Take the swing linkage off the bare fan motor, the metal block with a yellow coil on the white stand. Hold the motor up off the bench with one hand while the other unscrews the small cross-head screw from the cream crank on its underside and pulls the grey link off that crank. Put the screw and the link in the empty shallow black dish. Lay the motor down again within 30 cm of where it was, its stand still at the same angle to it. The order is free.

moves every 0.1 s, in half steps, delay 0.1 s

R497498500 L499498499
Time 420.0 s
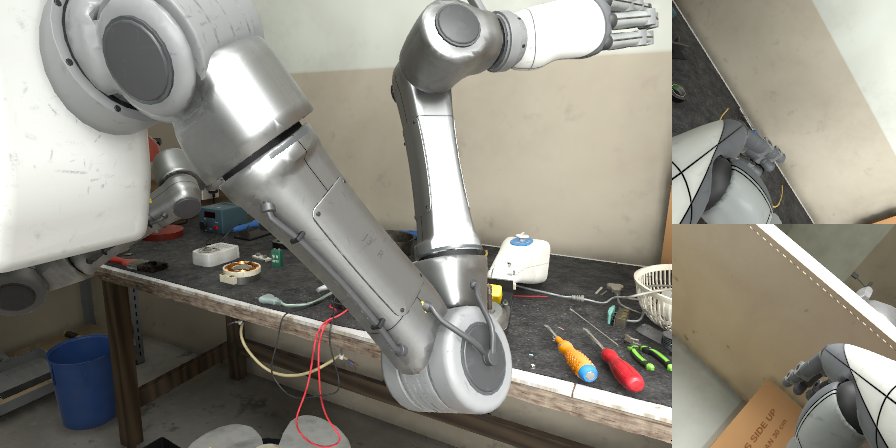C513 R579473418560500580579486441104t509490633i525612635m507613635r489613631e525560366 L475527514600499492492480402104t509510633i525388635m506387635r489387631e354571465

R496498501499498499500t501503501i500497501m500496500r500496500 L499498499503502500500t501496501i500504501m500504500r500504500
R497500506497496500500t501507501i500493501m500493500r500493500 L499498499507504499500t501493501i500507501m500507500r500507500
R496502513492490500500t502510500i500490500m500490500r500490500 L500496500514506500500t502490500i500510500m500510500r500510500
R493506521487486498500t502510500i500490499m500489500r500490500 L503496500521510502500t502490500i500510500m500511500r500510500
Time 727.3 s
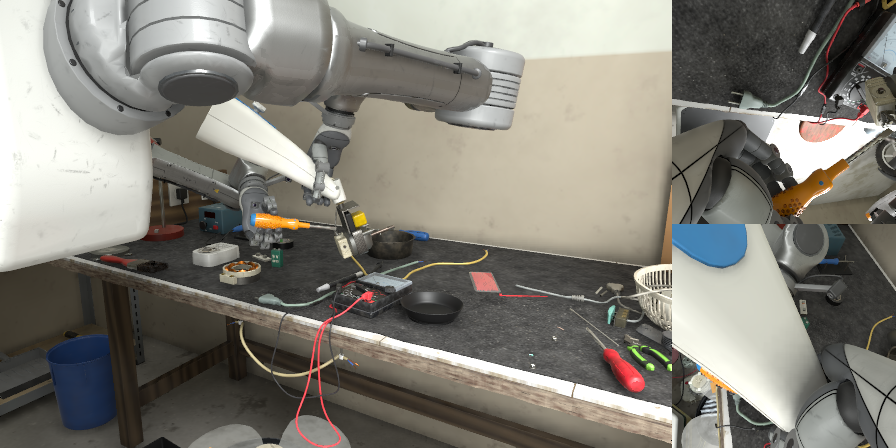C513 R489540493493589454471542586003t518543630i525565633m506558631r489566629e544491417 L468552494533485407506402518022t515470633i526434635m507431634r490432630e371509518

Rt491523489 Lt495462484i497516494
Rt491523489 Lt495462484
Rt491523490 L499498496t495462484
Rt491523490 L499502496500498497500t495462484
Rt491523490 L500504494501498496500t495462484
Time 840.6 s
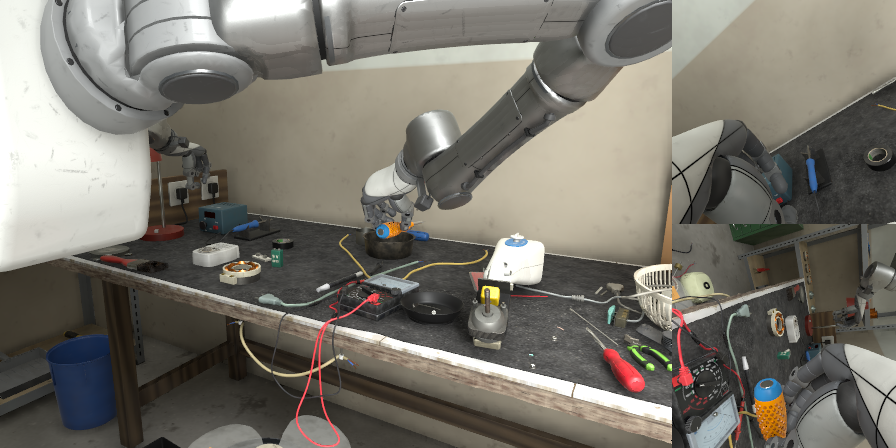C513 R528550477530574560410501544018t516533634i526571636m507562636r489562632e562472365 L410545581511595529465531411006t517465622i518433624m507453580r489456571e328459511

R594498422500478500500t499517494
R594498422500478500500t499517494
R593498423500476500500t499517494
R594496425497476500500t499517495
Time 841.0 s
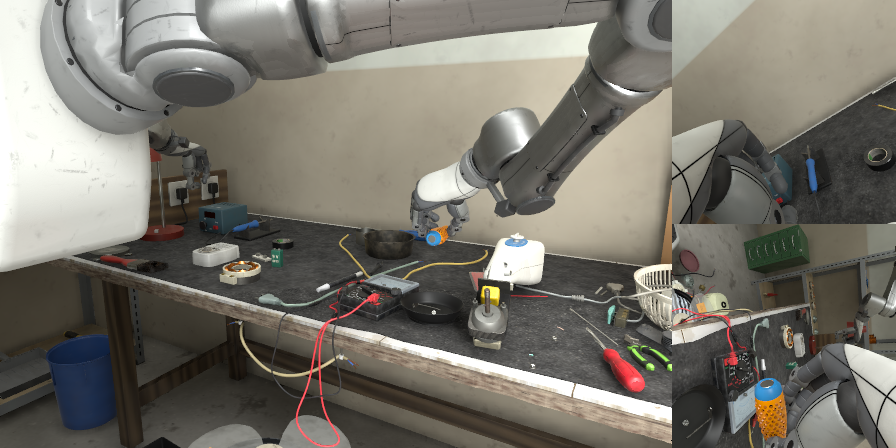C513 R547550462520574565404500529017t516533634i526571636m507562636r489562632e561471348 L410545581511595529465531411006t517465622i518433624m507453580r489456571e328459511

R594496425497478500500t499517495
R593498423499478499500t499517495
R593500423500478500500t499517494
R589510428500478500500t499517494
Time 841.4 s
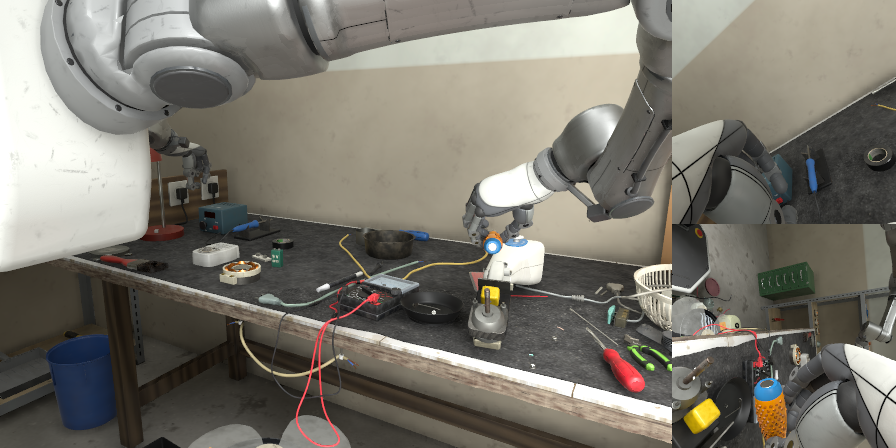C513 R565549447509574567401500513018t516533634i526571636m507562636r489562632e560470341 L410545581511595529465531411006t517465622i518433624m507453580r489456571e328459511

R582524432499480499500t499517495
R573544437499482499500t499517495
R564562446499484499500t499517495
R552578455499486499500t499517495m499497499
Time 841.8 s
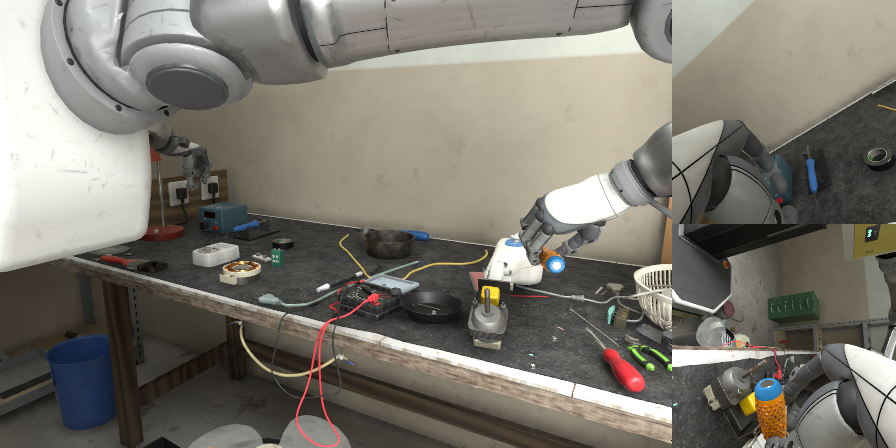C513 R582554433499574567400500498018t516533634i526571636m507562635r489562632e561475343 L410545581511595529465531411006t517465622i518433624m507453580r489456571e329459511

R537584467499488499500t500517495
R522588479499492499500t500517495i498485495
R507586490499496499500t500517495
R496580499t500517495e498558535
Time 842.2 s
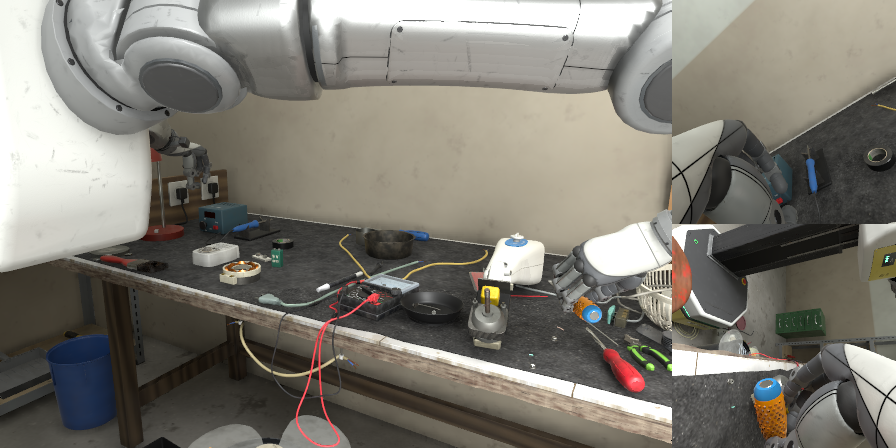C513 R590568426493574567401500490017t516533634i525570636m506562635r489562632e562488351 L410545581511595529465531411006t517465622i518433624m507453580r489456571e329459511

R491568503t500518495m500498499e497548531
R491552503t500518495e497538525
R494538500t500518495
R497522500t499518495
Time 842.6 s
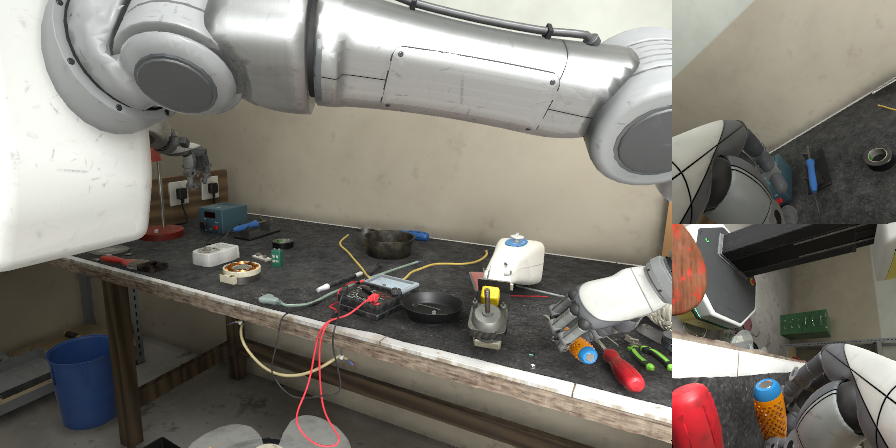C513 R589585426492574567401500489017t516533634i526570635m506562635r489562632e561498356 L410545581511595529465531411006t517465622i518433624m507453580r489456571e328459511

R499512499t499518494
Rt499518494
Rt499518494i497485495
Rt499517495
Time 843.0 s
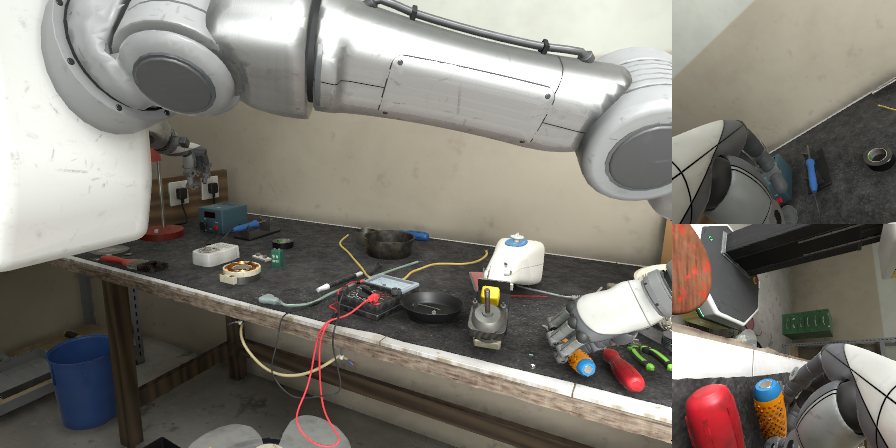C513 R589589426493574567401500489017t516533634i526570635m506562635r489562632e561501357 L410545581511595529465531411006t517465622i518433624m507453580r489456571e328459511

Rt499517495
R497498500t499517495
Rt499517494
Rt499518494
R494498500t499517494
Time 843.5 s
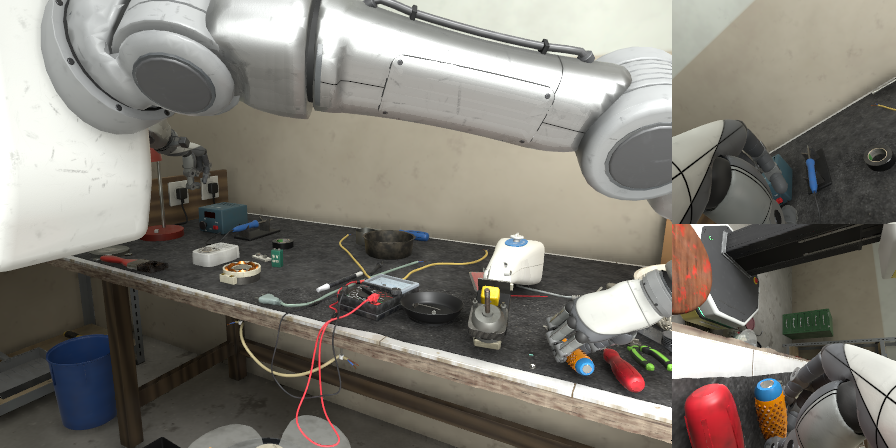C513 R589589426493574566401501489017t516533634i524570635m506562635r489562632e561501357 L410545581511595529465531411006t517465622i518433624m507453580r489456571e328459511

Rt499517495
Rt499517495
Rt499517495
Rt499517495
Rt499518495
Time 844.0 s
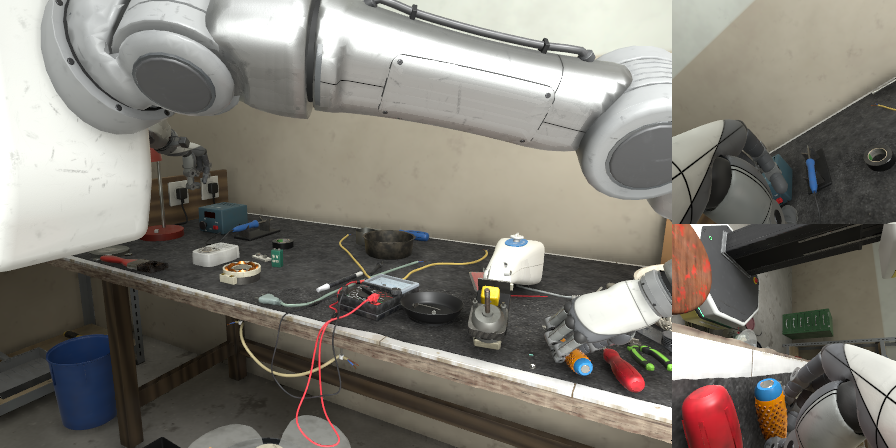C513 R589589427493574566401501489018t516533634i524570635m506562635r489562632e561501357 L410545581511595529465531411006t517465622i518433624m507453580r489456571e328459511

R496500499t499518495
R494504500t498518494m501499499
Rt498517494
Rt498517494
Rt498517495
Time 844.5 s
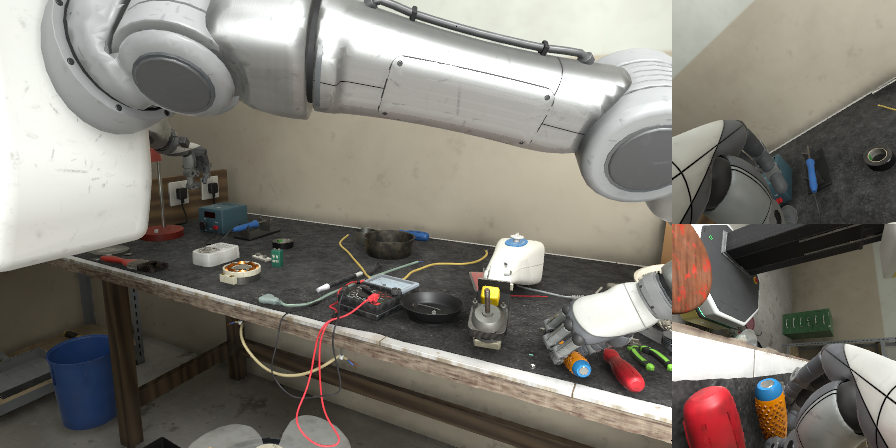C513 R588590427493574566401500489018t516533634i524570635m507563635r489562632e561502357 L410545581511595529465531411006t517465622i518433624m507453580r489456571e328459511

Rt498517495
Rt498517495
Rt498517495
Rt498517495
R497496497t498517495
Rt498517495
Rt498517495
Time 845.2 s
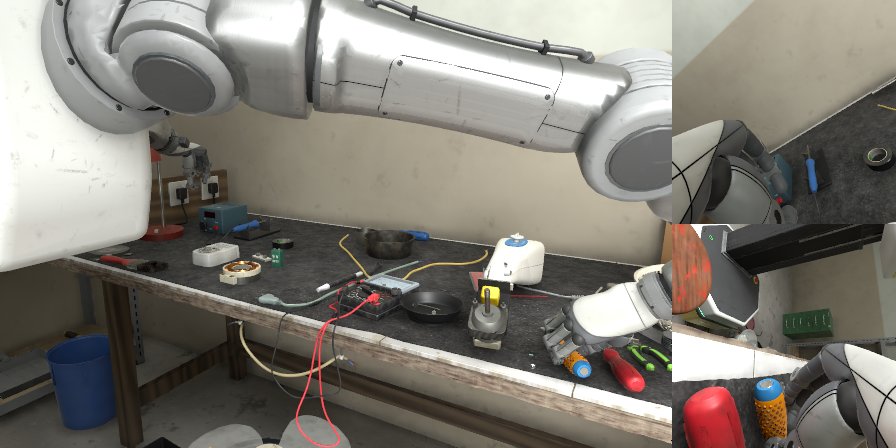C513 R588590427493574566401501489018t516533634i524570635m507563635r489562632e561501357 L410545581511595529465531411006t517465622i518433624m507453580r489456571e328459511

Rt498517495m500499500
Rt498517495
R499498499t499510498i499492498
R499500499t500501500i500499500m500500499
Rt500499500i500501500m500501500r500501500
hold
Rt500500499i500501499m500502500r500502500
